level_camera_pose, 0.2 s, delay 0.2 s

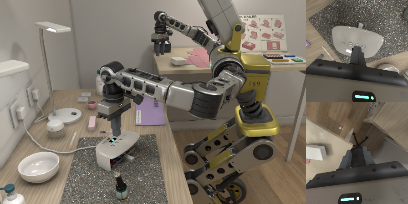R 42 395 1559, 0 100 0, -62 0 -78, 35. L -122 464 770, 1 100 0, -53 0 -85, 0. Base. Camera 1314, 0 42 91, 100 0 0
R511599640500600500438500422035 L469616443501600500447500415000 B500500500

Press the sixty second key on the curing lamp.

L469622442500600500447500415000
